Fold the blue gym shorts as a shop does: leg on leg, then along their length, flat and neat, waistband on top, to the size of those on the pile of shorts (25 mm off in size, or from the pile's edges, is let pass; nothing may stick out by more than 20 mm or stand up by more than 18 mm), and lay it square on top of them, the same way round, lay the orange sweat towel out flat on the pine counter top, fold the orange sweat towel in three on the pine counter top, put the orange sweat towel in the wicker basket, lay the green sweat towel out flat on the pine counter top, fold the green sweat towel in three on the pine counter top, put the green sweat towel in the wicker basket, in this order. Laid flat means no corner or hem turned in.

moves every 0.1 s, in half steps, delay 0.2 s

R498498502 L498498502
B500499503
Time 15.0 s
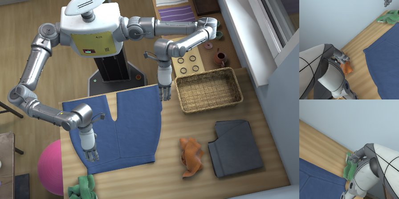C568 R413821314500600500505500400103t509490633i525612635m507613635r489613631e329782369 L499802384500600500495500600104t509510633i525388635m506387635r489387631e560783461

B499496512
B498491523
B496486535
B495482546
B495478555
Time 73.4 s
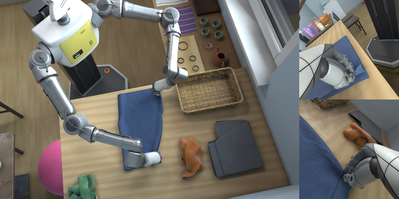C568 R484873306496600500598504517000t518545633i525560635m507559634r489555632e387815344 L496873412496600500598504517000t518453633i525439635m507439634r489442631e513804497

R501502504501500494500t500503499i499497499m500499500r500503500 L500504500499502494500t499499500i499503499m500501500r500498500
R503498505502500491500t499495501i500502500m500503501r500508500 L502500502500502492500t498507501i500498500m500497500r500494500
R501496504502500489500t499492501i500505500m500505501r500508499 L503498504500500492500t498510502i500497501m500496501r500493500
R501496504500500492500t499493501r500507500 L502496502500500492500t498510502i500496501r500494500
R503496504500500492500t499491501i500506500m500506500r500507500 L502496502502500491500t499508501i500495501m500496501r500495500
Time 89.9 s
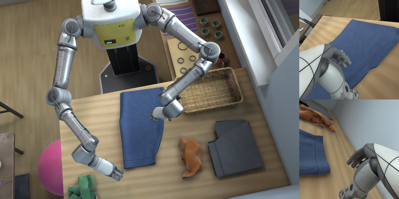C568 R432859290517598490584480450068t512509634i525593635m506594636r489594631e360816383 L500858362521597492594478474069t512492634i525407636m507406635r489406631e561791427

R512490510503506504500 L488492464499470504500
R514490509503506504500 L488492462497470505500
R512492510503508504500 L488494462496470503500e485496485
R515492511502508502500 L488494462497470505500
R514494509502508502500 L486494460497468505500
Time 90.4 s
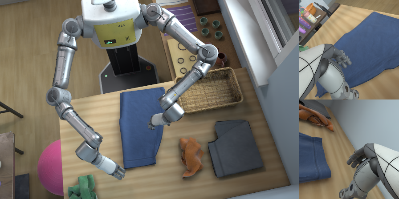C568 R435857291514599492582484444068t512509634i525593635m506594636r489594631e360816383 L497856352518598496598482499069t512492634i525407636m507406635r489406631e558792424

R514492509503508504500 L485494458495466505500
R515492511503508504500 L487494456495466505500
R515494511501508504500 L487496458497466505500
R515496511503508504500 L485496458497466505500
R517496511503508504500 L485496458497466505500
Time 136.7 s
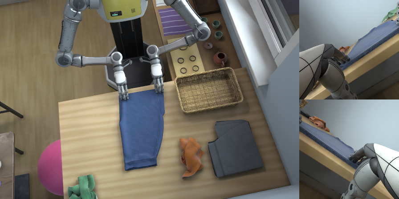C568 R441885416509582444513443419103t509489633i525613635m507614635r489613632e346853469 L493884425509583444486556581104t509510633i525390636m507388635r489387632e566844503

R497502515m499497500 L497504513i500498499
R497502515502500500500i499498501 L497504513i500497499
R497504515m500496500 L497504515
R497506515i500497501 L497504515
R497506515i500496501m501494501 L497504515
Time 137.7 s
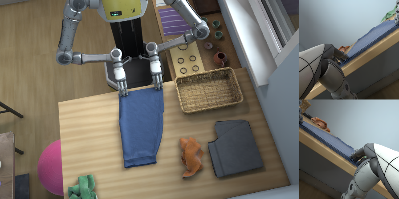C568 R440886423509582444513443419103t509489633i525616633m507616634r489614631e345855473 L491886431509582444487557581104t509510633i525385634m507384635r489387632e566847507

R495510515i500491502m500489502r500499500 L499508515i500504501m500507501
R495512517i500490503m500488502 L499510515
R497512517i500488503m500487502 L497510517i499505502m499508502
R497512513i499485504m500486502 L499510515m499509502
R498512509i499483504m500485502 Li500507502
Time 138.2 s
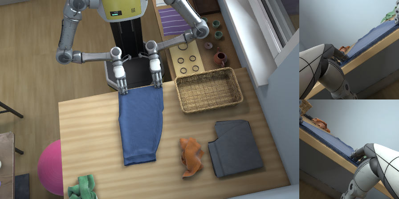C568 R440886427510581443513442420103t509489633i525616633m507617634r489614631e344856476 L491886435509581443487558580104t509510633i525385634m507384634r489387632e565848510

Ri499483505m500484503r500498500 Lm500511502
Li500509503m500512502
Ri499484504m500484503r499499500 Li500510503m500513502
Rm500484502
R498510502m500483502r500501500 L500504502i500511503m500514502
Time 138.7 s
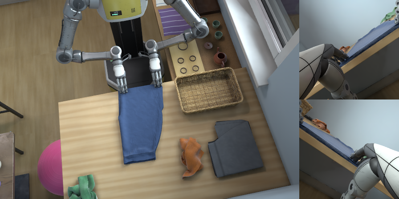C568 R440886428510581442513441420103t509490633i525613635m507615635r489612631e344857477 L490886436510581443487558580104t509510633i525384634m506383635r489386632e565848511

R496502503 L500498502m500514502
R497496505m500483502 L501492504i500511503m500514502
R497492505 L499486504
R500494498 L500488498
R501498487m499492500 L503494485i499503501m500505500
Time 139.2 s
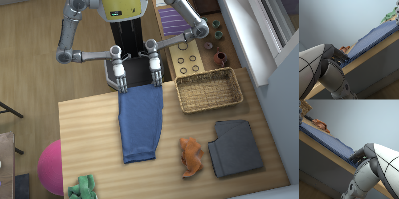C568 R439885428510581443513442420103t509490633i525608636m507610636r489613631e344857477 L490885437509582443487558581104t509510633i525390635m507390636r489387632e566848511

R504502479m500496500e505492483 L503498477i499500500m500501500e502492481
R503506475m500500499e504492479 L505500474i500497500m500498500e502490479
R501506477i500498500m500503500 L504502481i500496499m500495500
Rm500504500 Li500496499m500494499
Rm500506500 Li500496499m500494499
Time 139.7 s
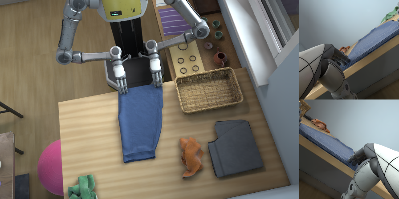C568 R440883424509582443513443419096t509490633i524602637m506603636r489613631e344855473 L491883432509582444487557581099t509510633i524393636m507396636r489387632e566847507

Ri500497501m500506500 L498498500i500496499m500495499
Rm500506499
Rm500504499 Lm500498500
hold
Ri500497501
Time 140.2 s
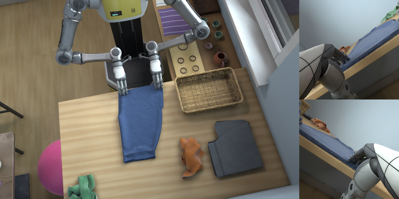C568 R440884423509582444513443419101t509490633i524604637m506611636r489613631e344855473 L491884431509583444487556581104t509510633i524388635m507388635r489387632e566847507

Ri500497500 L498500502
Ri500498500
Ri500498500
Ri500498500 L500500500
hold
R500504498 L500502500
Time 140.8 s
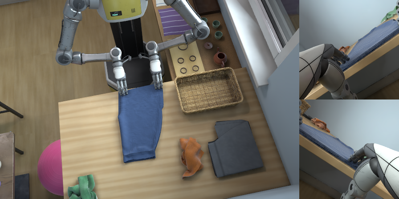C568 R440884423509582444513443419103t509490633i525605636m506612635r489613631e344855473 L491884431509583444487556581104t509510633i524388635m507388635r489387632e566847507

R501504496
R501504496i500496501 L500504500
R499506496 L500506500
R499506496i500494501 L500506500
R499508494i499493502 L500504500
hold
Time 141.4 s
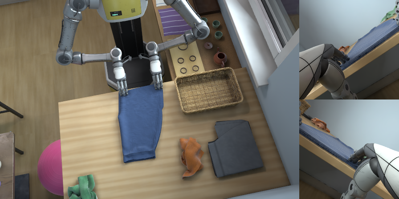C568 R440884422510582444513443419103t509490633i524606636m506612635r489613631e345855473 L491885431509583444487556581104t509510633i524388635m507387635r489387632e566847507

R500506498i499492502 L500502500i501501500
R497506505 L499502506
R496506509 L498502511
R497506513i500491502 L497502515
R497504515 L495500517i500502501
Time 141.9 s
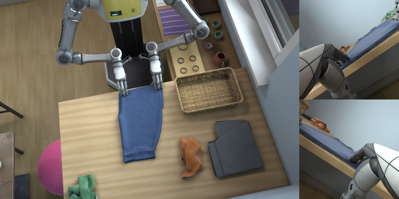C568 R440885422510582443513443419103t509490633i524607636m506612635r489613631e345855473 L491885432509582444487557581104t509510633i525387634m507386635r489387632e566847508

R495504517 L497500517i500503501m499503500
R495504515i500490502 L497500517
R497504515 L497500517m500504501e500500502
R497504515 L497500515i499503501
R497504515i500491502 L497500515i499504501m500504501
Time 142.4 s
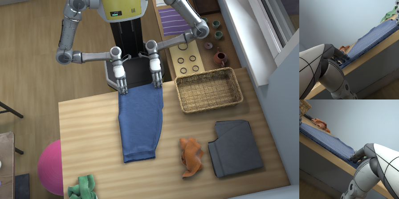C568 R440885426510582444513443419103t509490633i524608636m506613635r489613631e344856476 L491885435509582444487557581104t509510633i525386634m506386635r489387632e566848510

R497504515e498498502 L497502517
R495504517e498498502 L495502517m500505501
R497504515i500490502 L497502515i500504501
R498504511 L498502511i500505502
Ri500490502 Li500507502
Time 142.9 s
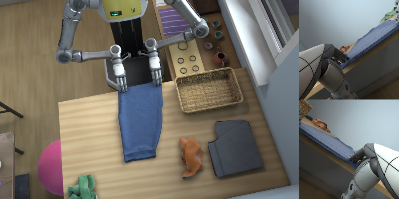C568 R439885430509582444513443419103t509490633i525609636m506613635r489613631e343857477 L490885439509582444487557581104t509510633i525387634m506386635r489387632e565849512

Li500508502m500505500
Ri500490502 Li500509502
Ri500489502 Li499509502m500505500
Li499510502
R498500500 L498498502i499511503
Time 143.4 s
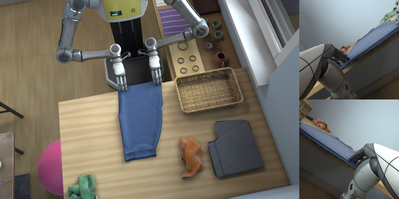C568 R439885430509582444513443419103t509490633i525608636m506613635r489613631e343857478 L490885440509582444487557581104t509510633i525389635m507388635r489387632e565849512

R498494500 L498494502i499511503m500503501
R498488500 L500488502i500511503
R500486500 L500486502i500510502
R502488491 L501488494m500497500
R505494476 L504494479i500503500
R505498464i499500500e505490474 L505498466i500499500m500497499e501490477
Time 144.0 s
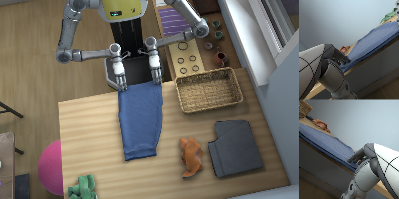C568 R439883430509583444513444418101t509490633i525601637m506613635r489613631e343857477 L490883440509582444487557581099t509510633i524398638m506391636r489387632e566849512

R506498460i500502500e504488473 L506500462e503488473
R504498471e504492481 L504500473i500497500
Ri500502499 Li500498499
Ri500507498 Li500497499
Ri500510498 Li500497499
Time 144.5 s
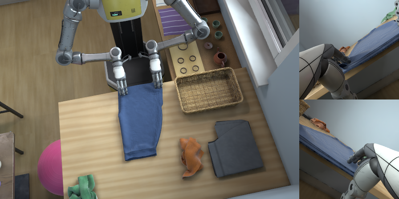C568 R440882422509583445513444418100t509490633i524600638m506613635r489613631e345855472 L491883432509583444486556582101t509510633i524398638m507388635r489387632e566846507

R500500500i501510498 Li500492498
Ri500506499 Li501490497
R500502500i500503499 L500500500i501489497
R500504500 L500502500
R500506500 L500504498
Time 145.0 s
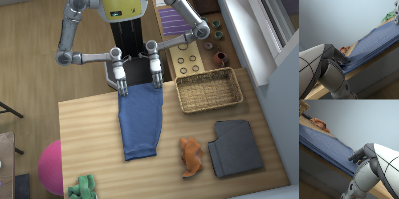C568 R440882422509583445513444418103t509490633i525611635m506613635r489613631e345855472 L491883432509583444486556581102t509510633i524395637m507388635r489387632e566846507

R500506498 L500506498i500498499
R500506498 L500506498
R500506498 L500504498
R500506500 L500502500
R498502500 Li500496499
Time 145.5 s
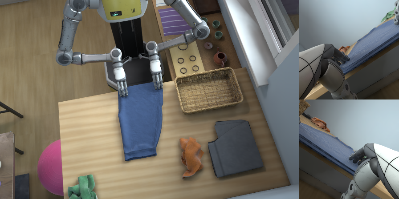C568 R441884421509583445513444418103t509490633i525613635m506613635r489613631e345855473 L491884431509583444487556581104t509510633i525391636m507388635r489387632e566847507

hold
Li500495498
R499500504 L498500502
R498500511 L497500507i500499500
R499498513 L496498511
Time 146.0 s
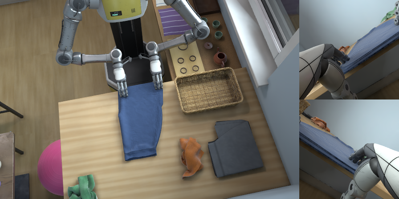C568 R440885421509583444513444418103t509490633i525613635m506613635r489613631e345855473 L491884431509583444487556581104t509510633i525388635m507388635r489387632e566847507

R499498515 L497498513
R497500515 L499498513
R497500513 L499500513
R497498513 L499500513i500501500
R497498513m500499501e498498500 L497500513
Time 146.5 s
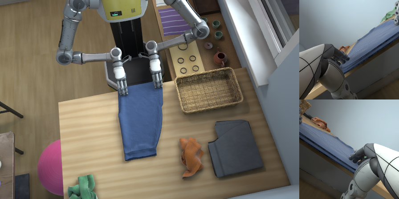C568 R440885424509583445513444418103t509490633i525613635m506613635r489613631e344856475 L491884434509583444486557581104t509510633i525387635m507387635r489387632e566848509

R497500513e498498500 L496498511
R499500513e498500502 L498498511
R499498515 L498498511
R499498515 L499500513
R497500515 L497500513
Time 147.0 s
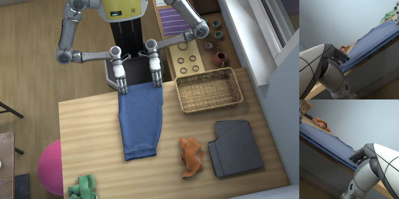C568 R439885427509583444513444418103t509490633i525613635m506614636r489613631e344856476 L490885436509583444487556581104t509510633i525388634m507387635r489387632e566848510

R497500515 L498498511
R498500511 L498498509e501500496
hold
Rm501498499
hold
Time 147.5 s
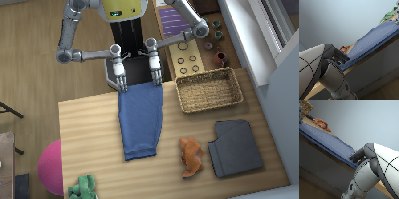C568 R439885430509583444513444418103t509490633i525613635m506613636r489613631e343857478 L490884439509583444486557581104t509510633i525388634m507387635r489387632e566849511

R498498502t500502501i500498501r500499500 Lt500499501i500501501m500501501
R500494500t501505501i500495501m500496500r500495500 L500496500t501496501i500504501m500505501r500504500
R499490494t500506502m499498501r500493500 L501490496t500493502i500506502m500502501r500507500
R500488492498498500500t500510502i500494502m499497501r500494500 L501488494t500499500i500503500m500501499r500501500
R501488494t500500499i500498500m499497500r500498500 L501488496t500499500i500504500m500502500r500501500
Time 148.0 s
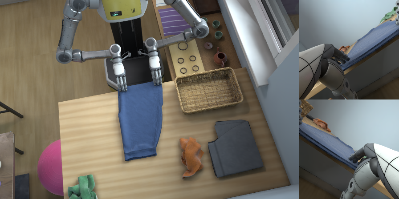C568 R439884430509583445513444418102t509492633i525610635m507611635r489610631e343857477 L490884438509583444486556581102t509508633i524390635m507390636r489389632e566848511

R502488498500500500500t500499499i500496500m500495500r500497500 L501490496t500500499m500504499r500504500
R500490498i500499499m500495500r500497500 L501492496t501497500i500504500m500505500r500504500
R501494496t501503499i501500498m500495500r500494500 L501494494t501496500i500504500m500505500r500504500
R500496492t500502499i501499498m500495500 L500494492t501496500i500504500m500506500r500504500
R502496489t501504500m500495500r500495500e501492487 L502496489t501496500i500504500m500505500
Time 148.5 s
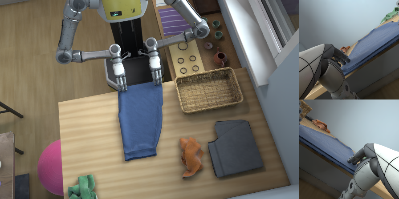C568 R439882428509583444514444419091t510496634i524601638m506605635r489604631e344856476 L490882437509583444487556581092t510504634i524396636m506394635r489394632e566848510

R500494490t501506500i500495499m500495500 L502496489t501496500i500504500m500505500r500504500
R500494492i500498499m500495500r500495500 L502496489t501496500i500504500m500505500r500504500
R502496491t501505500i500497500m500495500 L500496492t501496500i501504500m500505500r500504500
R502496491t501505500i500496500m500495500r500495500 L500496492t501496500i501504500m500505500r500504500
R501498494t501505500i500495500m500495500r500496500 L501498494t501496500i500504500m500505500r500504500
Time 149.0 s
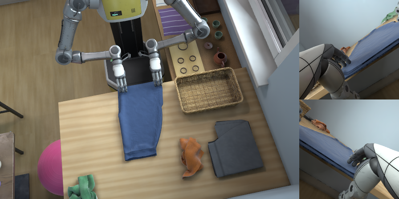C568 R440881425509583444514444419077t511504634i525598635m506597635r489596631e344855474 L491881433509583444487556582077t511496634i525403636m506403635r489401632e566847508

R499500496t501505500m500495500r500495500 L501498496t501496500i500504500m500505500r500504500
R500500498t501505500i500496500m500496500 L502498498t501496500i500504500m500505500r500505500
R500500498t501505500i500495500m500495500r500495500 L499500496t501496500i500504500m500505500r500505500
R501500496t501505500i500495500m500496500 L499500496t501496500i500505500m500505500r500505500
R501498496t501505500i500495500m500495500r500495500 L499498496t501496500i500505500m500505500r500505500
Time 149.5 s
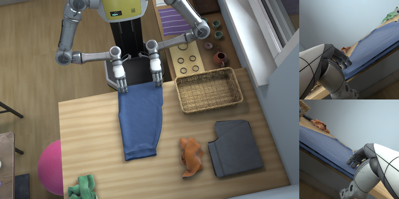C568 R440881423509583444514443419063t512511634i525591635m506590635r489590631e344855473 L491881432509583444487556581065t512491634i525409636m506410635r489408632e566846508

R500496498t501505500i500495500m500496500r500496500 L502496498t501495500i500505500m500504500r500505500
R500496498t501504500i500495500m500495500r500495500 L502496498i500505500m500505500r500505500e502496491
R501496496t501504500i500495500m500495500 L499496496t501495500i500505500m500505500r500505500e502496489
R501496496t501504501i500495500m500495500r500495500 L499496496t501496500i500505500m500505500r500505500e500496492
R499494496i500495500m500495500 L500496498t501496500i500506500m500505500r500505500
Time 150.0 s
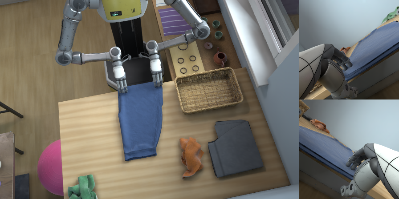C568 R440880422509582444514443419050t513517634i525584635m506583635r489583631e344855472 L492881430509583444487556581052t513485634i525416636m506417635r489415632e566846506

R499494496t501504500i500495500m500495500r500495500 L502496498t501496500i500506500m500505500r500505500
Rt501505500i500495500m500495500r500496500 L501494496t501496500i500505500m500505500r500505500
R502496498t501505500i500495500m500494500r500496500 L499494496t501496500i500506500m500505500r500506500
R501494496t501504500i500495500r500496500 L499496496t501496501m500505500
R501494496502500500500t501504500i500495500m500494500r500496500 L501496496502500502500t501496501i500506500m500505500r500505500
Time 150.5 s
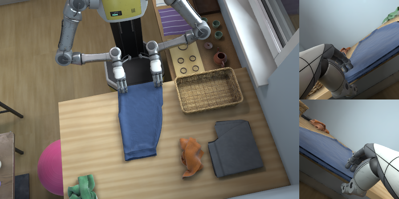C568 R440880421509582444514443419038t514523634i525577636m506578636r489577631e345854472 L492880429509583444486556581040t514479634i525423636m506422635r489422632e567845505

R499494496508500500500t501505500i500496500r500496500 L501494496507500503500t501496500m500505499
R499494496513500501500i500495500m500495500r500496500e503492485 L501492496511500502500t501494500i500505500m500505500r500504500
R501492496515500503500t501504500r500496500 L501492496515500501500t501494500m500504500r500503500
R501492496515500503500t501504500i500496500m500495499r500496500 L500492498517500503500t501495500i500504499m500505500r500504500
R502492498517500503500t500502499i500497499m500498499r500496500 L500494498517500503500t501495500
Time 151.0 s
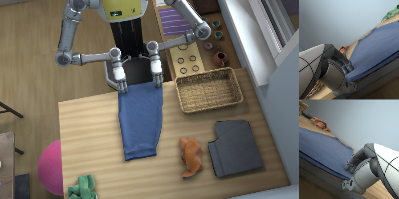C568 R441878419508587451514450414024t515530634i525570636m506571636r489570631e345853469 L492878428508587451486550585026t515471635i525430636m506429636r489429632e567844503

R500494498519500504500t501508498i499494498m500496498r500494500 L500494498519500502500t500498499i500503499m500502499r500504500
R500494498521500504500t501512496i499492497m500495498r500494500 L501494496521500504500t501493498i499506499m500503499r500506500e503482477
R499492496521500504500t501513497i499492498m500494499 L501494496523500503500t501488496i499508498m500504498
R501492496523500503500t500509498m500496499e509486474 L501494496523500503500t501487497i499509498m500505499
R501494496521500504500t499503499 L499494496521500504500t500493498i499506498m500503499
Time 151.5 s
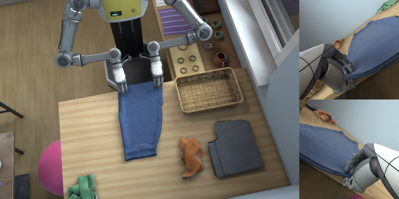C568 R441877419506594467516467407007t517541631i524563634m506566634r489563631e347851465 L492877427505594467484533593014t516464633i525435635m506432635r489436632e568840499

R501494496515500503500t499502500i500498500m500498500r500498500 L499494496515500503500t499497499r500501500
R499494496513500503500t499503499i500497499m500497499 L500494498513500501500t500495499i499505499m500503500r500502500
R500496498513500501500t500505499 L502496498513500501500t499496499i500504499
R500496498511500502500t500506498i500496499m500497499r500498500 L501496496511500502500t499495499
R500496498t500506498 L500496498506500501500t500494498i500506498m500503499r500502500
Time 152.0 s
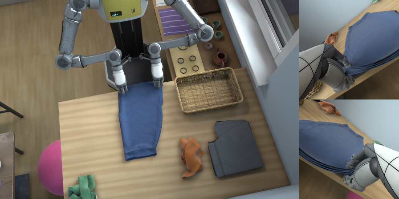C568 R441876418503598481516481403004t517542632i524561634m506564634r489561631e349849461 L492876426503598481484519597005t517458632i524438634m506435635r489438632e568838495

R500496498t500506498 L500496500t500494499m500503499
R500498500496500499500t500506498i499496499m500497499 L500498500496500499500t500494498
R500498500491500498500t500506498 L500498500491500498500t500494498m500503499r500502499
R500498500489500498500t500506498 L498500502489500498500t500494498i499506499m500503499
R498498500492500500500t500506498i499495498 L498500502492500500500t500494498
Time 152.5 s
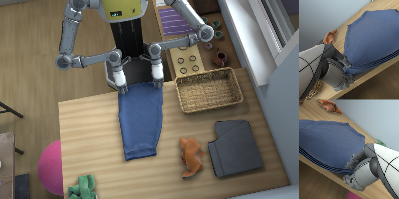C568 R441876417503598483517483403002t517543632i525560634m506563634r489559631e349849460 L492876426503598483484517597002t518456632i525439634m506436635r489440632e568836494

Rt500507498r499499500 Lt500494498m500503499
R500500502t500507498m500497500 Lt500493498i499507498m500504499r500502500
Rt500507498 Lt500493498
Rt500507498 Lt500492498
Rt500507498m500497499 Lt500492498
